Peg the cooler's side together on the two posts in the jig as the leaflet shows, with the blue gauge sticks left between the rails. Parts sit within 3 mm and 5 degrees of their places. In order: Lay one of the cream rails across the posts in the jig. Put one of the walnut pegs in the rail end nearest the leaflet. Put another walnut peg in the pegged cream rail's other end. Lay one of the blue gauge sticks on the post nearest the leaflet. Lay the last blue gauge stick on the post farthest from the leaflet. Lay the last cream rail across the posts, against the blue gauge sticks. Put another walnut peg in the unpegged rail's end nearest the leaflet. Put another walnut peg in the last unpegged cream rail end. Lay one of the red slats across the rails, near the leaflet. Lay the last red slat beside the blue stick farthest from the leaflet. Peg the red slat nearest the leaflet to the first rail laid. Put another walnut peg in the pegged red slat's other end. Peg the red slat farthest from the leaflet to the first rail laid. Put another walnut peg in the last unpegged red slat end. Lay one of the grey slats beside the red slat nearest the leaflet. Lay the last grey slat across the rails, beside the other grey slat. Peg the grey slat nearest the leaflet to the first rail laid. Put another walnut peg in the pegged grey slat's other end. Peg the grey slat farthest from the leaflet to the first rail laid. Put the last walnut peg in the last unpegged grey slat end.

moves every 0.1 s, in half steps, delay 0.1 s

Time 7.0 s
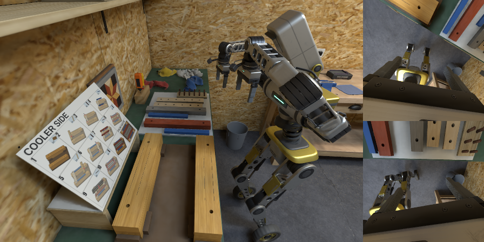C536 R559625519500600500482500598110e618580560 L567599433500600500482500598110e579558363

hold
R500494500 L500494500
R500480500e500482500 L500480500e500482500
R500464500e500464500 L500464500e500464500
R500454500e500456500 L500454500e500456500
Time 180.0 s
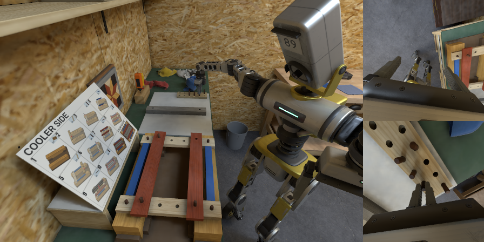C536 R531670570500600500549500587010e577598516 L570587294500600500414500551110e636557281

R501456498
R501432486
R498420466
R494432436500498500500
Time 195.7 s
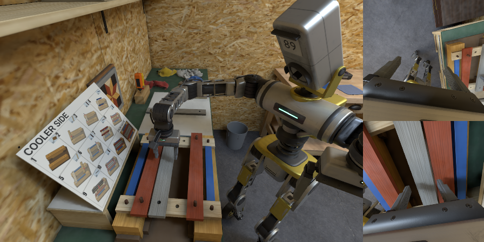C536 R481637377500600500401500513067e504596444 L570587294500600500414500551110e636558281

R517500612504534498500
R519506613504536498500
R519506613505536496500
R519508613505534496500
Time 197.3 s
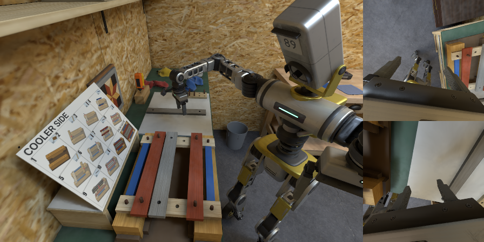C536 R497646472511599504461501592067e550587511 L570587294500600500414500551110e636557281

R516534603502532497500
R517538602502534497500
R517542602502532497500e531500508
R516544601500532497500e521502505
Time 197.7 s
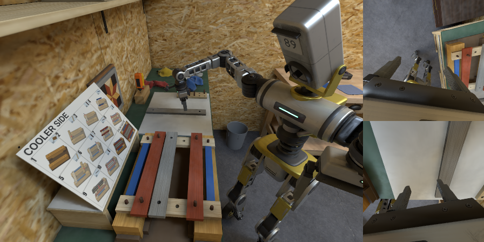C536 R501653495515599502484500599067e560583514 L570587294500600500414500551110e636557281

R513538587500528497500e510502503
R510530567501520498500
R506518539501512498500
R503508517
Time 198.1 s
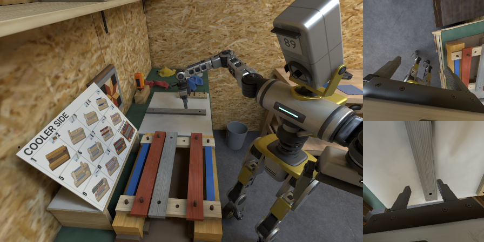C536 R504661513517599499505501600067e563584515 L570587294500600500414500551110e636557281

hold
R500500500502500501500
hold
hold
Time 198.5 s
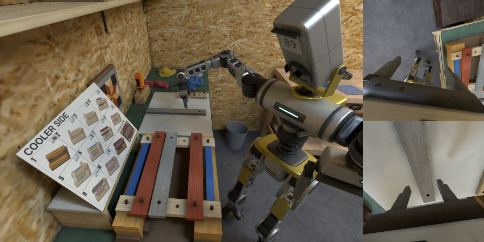C536 R504663515517598499507500600067e563584515 L570587294500600500414500551110e636557281

R474502501501500506500
R448508504501500513500
R420520504500500520500
R410528504501500526500
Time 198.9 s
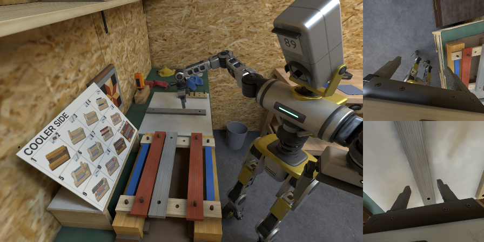C536 R499663516513599499507500600067e560585514 L570587294500600500414500551110e636557281

R436536503501500518500
R472542502501500508500
R493542500
R500534500
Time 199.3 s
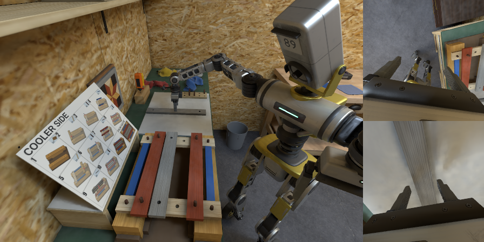C536 R486671517501600500507500600067e552588512 L570587294500600500414500551110e636557281

R500520500
hold
hold
hold
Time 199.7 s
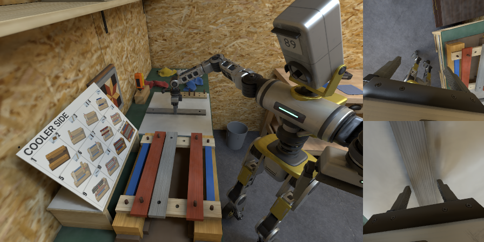C536 R486675517500600500507500600067e550589511 L570587294500600500414500551110e636557281

R500500500500500500473
hold
hold
R500500500
R500488500
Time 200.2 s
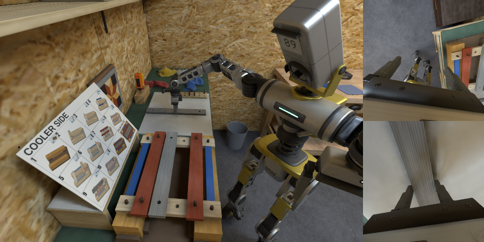C536 R486675517500600500507500600054e550589511 L570587294500600500414500551110e636557281

R500466500
R501438496500498500500
R504412488500496500500
R507404470500490500500
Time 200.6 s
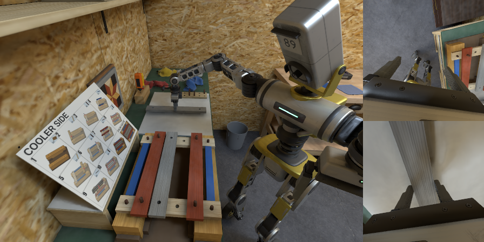C536 R486669516500600500506500600054e553587512 L570587294500600500414501551110e636557281

R511412444500482500500e529494508
R515430422500476500500e522500507
R519448407500472500500
R520462398500468500500
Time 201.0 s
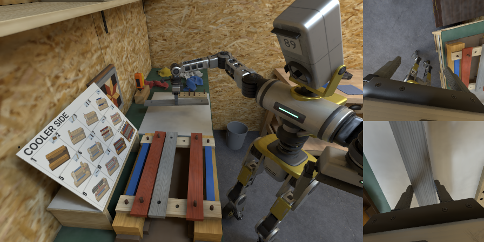C536 R488650505500600500494500600054e559586514 L570587294501600500414501551110e636557281

R518468394498468499500
R518470391498468499500
R518472391498466499500
R516474393498466499500
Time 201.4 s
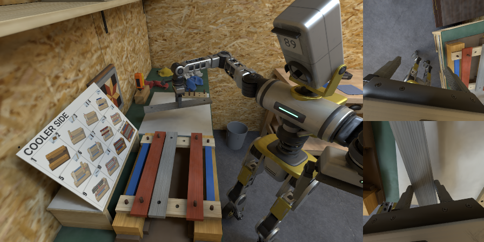C536 R492642483500600500471499596054e557585513 L570587294501600500414501551110e636557281

R515476392498466499500
R515478392500466500500
R512480392500468500500
R510482391500468500500
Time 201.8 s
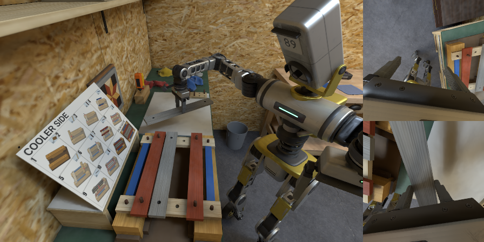C536 R495637460500600500448499585054e547587510 L570587294501600500414501551110e636557281

R509482390498466499500
R509484390498466499500
R507488389500466500500
R504490389499466502500e423510422
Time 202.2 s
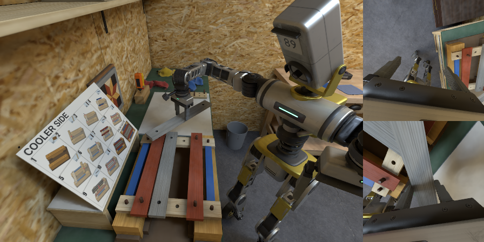C536 R497633436500600500428500570054e530592499 L570587294500600500414501551110e636557281

R504492389498466499500e431504415
R502494390498466499500
R502500390500466500500
R499502390499466502500
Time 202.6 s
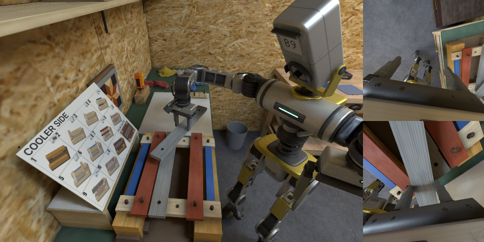C536 R498632412501600500413500549054e514594480 L570587294500600500414501551110e636557281

R496504390499466502500
R494506389499466502500
R493510391499468502500
R493510405497472500500
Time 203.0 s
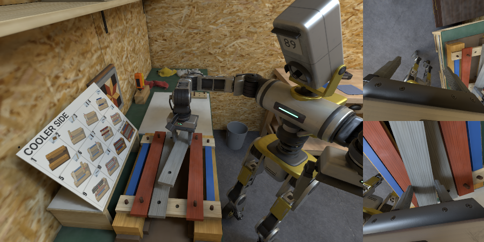C536 R497633388500600501403500525054e505596457 L570587294500600500414501551110e636557281

R493508428498478499500
R495504456499486502500
R499502482
R500500497e500492497
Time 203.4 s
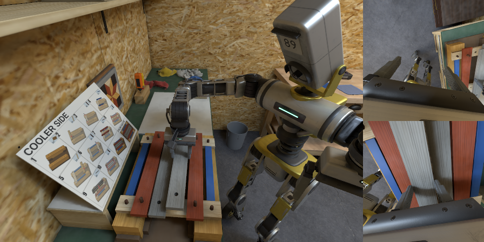C536 R496634372500600500400500508054e504596441 L570587294500600500414501551110e636557281

hold
hold
hold
hold
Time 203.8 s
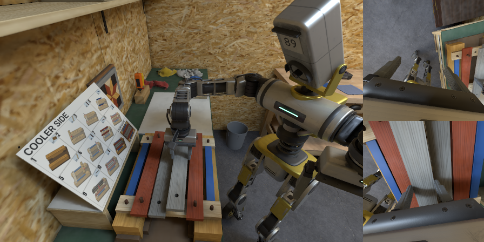C536 R496634371499600500400499508054e504595441 L570587294500600500414500551110e637557281

R499518502
R499536502
R499540502
R500534500
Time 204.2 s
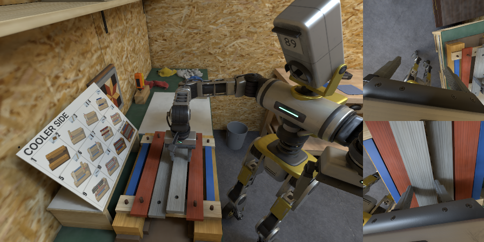C536 R496639371500600500400500508054e504597442 L570587294500600500414500551110e637557281

R500530500
R500524500
R500514500
hold
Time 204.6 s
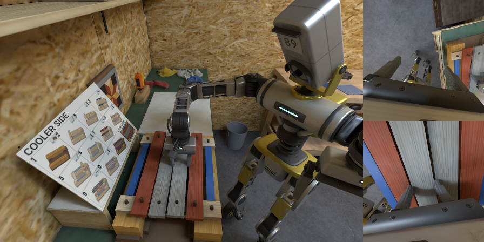C536 R496645371499600500400499508054e504600442 L570587294500600500414500551110e637557281

hold
R500500500500500500513
hold
hold
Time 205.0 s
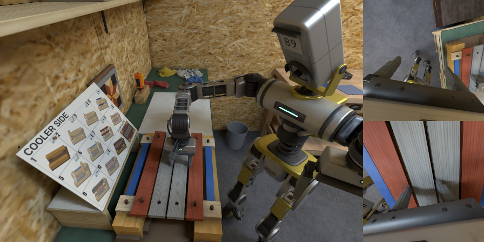C536 R495646371500600500400500508067e504601442 L570587294500600500414500551110e637557281

hold
R500496500
R500476500
R501456506500502500500
R504448535498512499500
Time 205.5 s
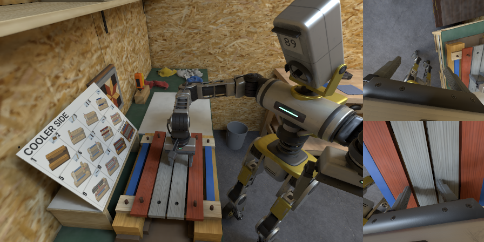C536 R495644371500600500400500508067e504600442 L570587294500600500414500551110e637557281

R505454571496522499500
R506472596496530499500
R508492608497534500500
R508502610496534502500e532494615
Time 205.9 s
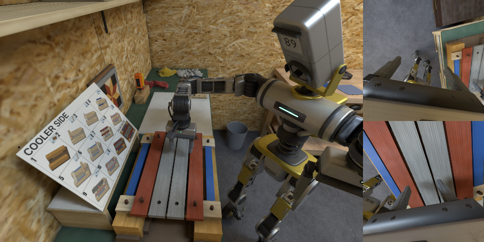C536 R497635385499600497403500522067e505597456 L570587294500600500414500551110e637557281

R507506612494534501500e546492620
R509506613494536501500e556490613
R509506613496536502500
R508506610496534502500
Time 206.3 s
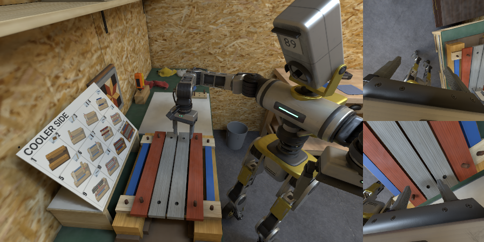C536 R498635409497600494412500547067e515595481 L570587294500600500414500551110e636557281

R506508611496534502500
R507510612496534502500
R507510612498536503500
R507508612498536503500
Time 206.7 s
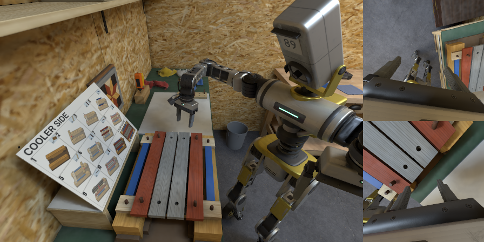C536 R500637433493599492427500568067e534591502 L570587294500600500414500551110e636558281

R507510612498534503500
R507512612498534503500e607474536
R506512614498534503500e600486526
R505512612498536506500
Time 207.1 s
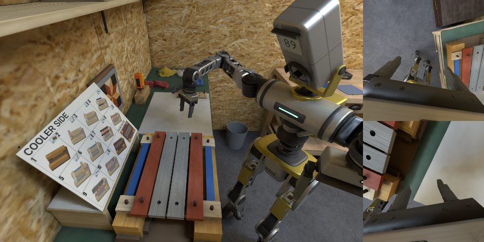C536 R502639457488599492447500585067e558584514 L570587294500600500414500551110e636558281

R507514612498536506500
R509514613499534504500
R506514614499534504500
R506514614499536504500e558500498
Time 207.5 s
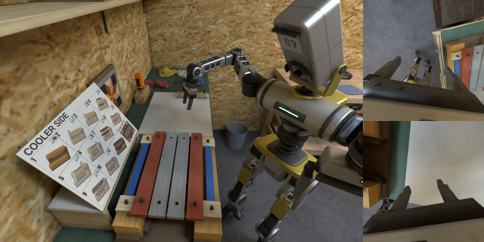C536 R504642481482598494471500596067e578581516 L570587294500600500414500551110e636557281

R506514614501536506500e547506497
R507516612501534506500
R507516612501534506500
R506516614501534506500
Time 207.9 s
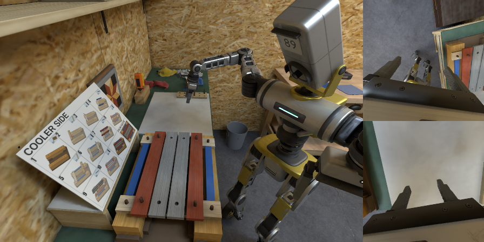C536 R505646506478597499497500600067e588582515 L570587294500600500414500551110e636557281

R506518614501534506500
R507518612502536504500
R509518613504536505500e499516502
R507518612504534505500e493522502
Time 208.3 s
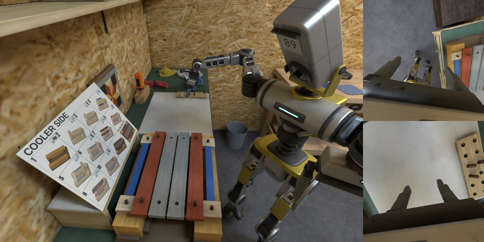C536 R507649531475597505523501597067e591583515 L570587294500600500414500551110e636557281

R507518612504534505500
R506518614504534505500
R508520615504536505500
R507520612504534505500
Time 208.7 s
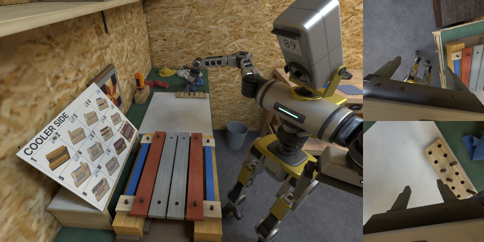C536 R509653555474595514547500588067e587588516 L570587294500600500414500551110e636558281

R506518606504532505500
R503514587503528502500
R502510561503520502500
R499504532
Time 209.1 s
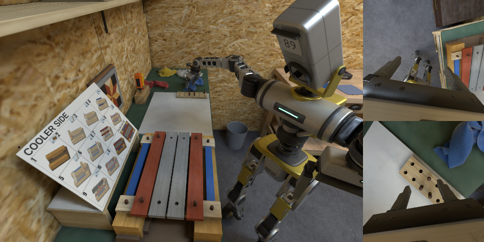C536 R511657578475594522567500574067e576593517 L570587294500600500414500551110e636558281

hold
hold
R500500500
R500504500500502500460
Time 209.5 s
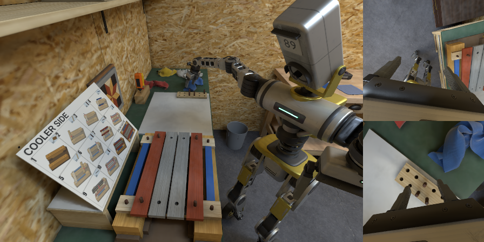C536 R511658582475594524570500572067e573594516 L570587294500600500414500551110e636558281

R500524500500502500460
R498542499500500500475
R498548499
R500544500
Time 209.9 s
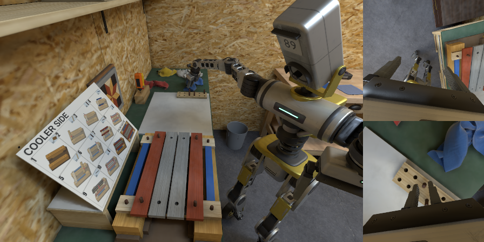C536 R511663582476594524570500571024e572597516 L570587294500600500414500551110e636558281

R500526500
hold
hold
hold
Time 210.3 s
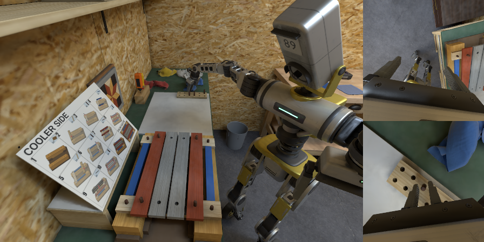C536 R511669582475594524570500571024e571600516 L570587294500600500414500551110e636558281

R500500500500500500476
hold
hold
hold
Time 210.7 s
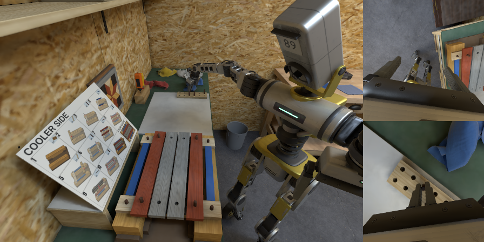C536 R511669582475594524570500571010e571600516 L570587294500600500414500551110e636558281

R500488500
R500468500
R500442490500498500500
R497420473500496500500
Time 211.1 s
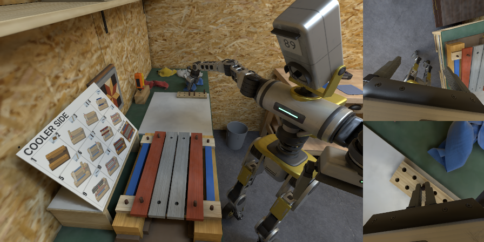C536 R511664582475594524570500571010e571598516 L570587294500600500414500551110e636558281

R493422445500490500500
R487446416500484500500
R484468397500482500500
R484478389498480499500
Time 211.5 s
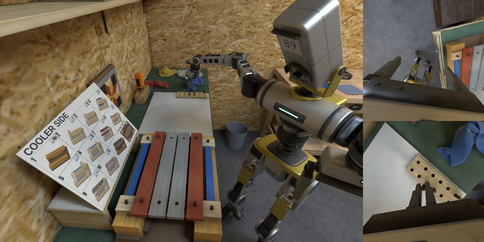C536 R509650568474594522564500577010e582588516 L570587294500600500414501551110e636558281

R485482388498480499500
R484484387497480500500
R484484387497480500500
R484484387498482499500
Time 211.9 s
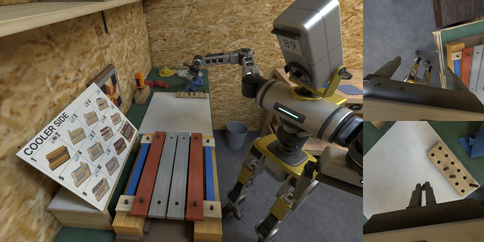C536 R506645544471594518552500586010e590582515 L570587294500600500414501551110e636558281

R484484387500482500500
R485484388499482502500
R485484388497484500500
R484484389498484499500e482500504
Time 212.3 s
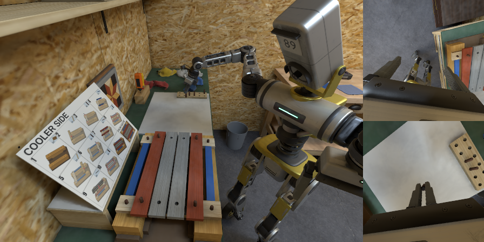C536 R502642520468594514540500592010e591578514 L570587294500600500414501551110e636558281

R483486388498482499500
R484486389500484500500
R485486388500484500500
R485486388498484499500
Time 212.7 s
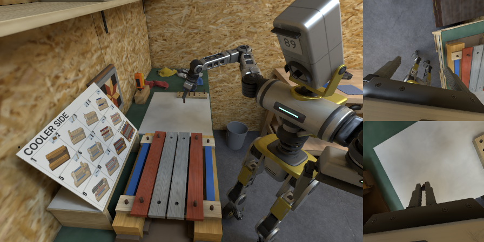C536 R499638496467594511529499596011e585578515 L570587294500600500414500551110e636557281

R485488388498486499500
R484488389500486500500e424516499
R484488389499486502500e416522493
R484488389499488502500e406524486
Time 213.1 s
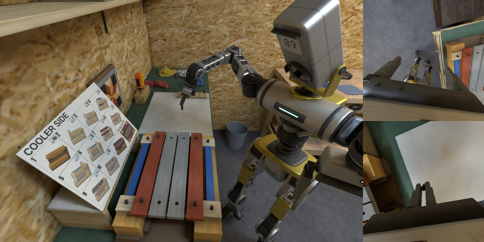C536 R495635472466594507518499598011e571579515 L570587294500600500414500551110e636558281

R485488388498488499500e395528475
R485490388498488499500e388536463
R484490389500488500500
R484490389500488500500
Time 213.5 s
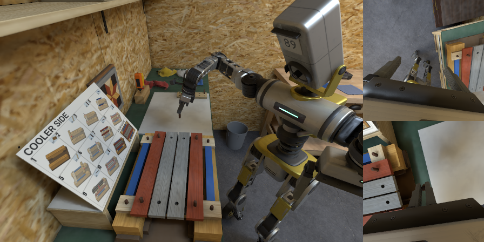C536 R492633447466594503509500600011e548585510 L570587294500600500414500551110e636557281

R486492391500490500500
R485492388500490500500
R485492388499490502500
R485492388499490502500
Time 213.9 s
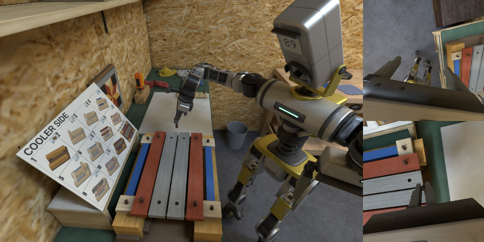C536 R489631423466594501502500600011e525595494 L570587294500600500414501551110e636557281

R487492389500492500500e434518394
R485494388500492500500e445506395
R485494388499492502500
R487496389499492502500e467488396
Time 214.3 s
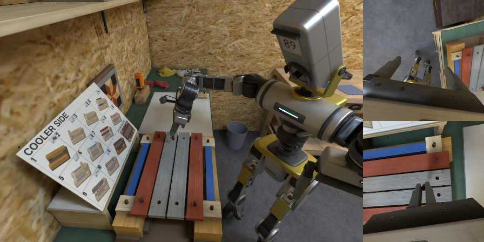C536 R485629399466594499496500600011e510599471 L570587294500600500414501551110e636558281

R486496391500494500500e475480402
R484496389499494502500
R485498388497494500500
R485498388
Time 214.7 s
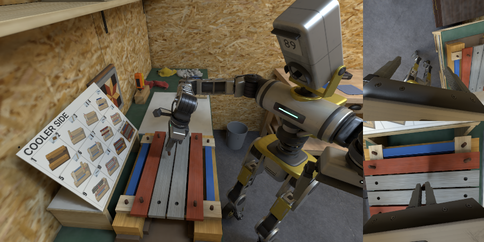C536 R482629375466594498491499600011e504596449 L570587294500600500414501551110e636558281

R484498389499496502500
R484500389499496502500
R484500389
R484502389497498500500
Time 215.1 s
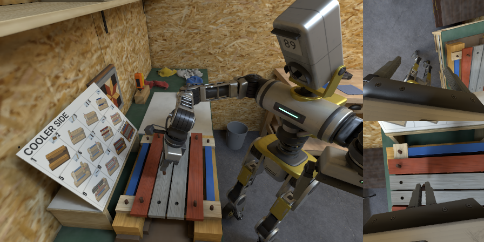C536 R479628351466594497489499599011e506595425 L570587294500600500414501551110e636558281

R486500403499496502500
R487500426
R491500454
R494502481
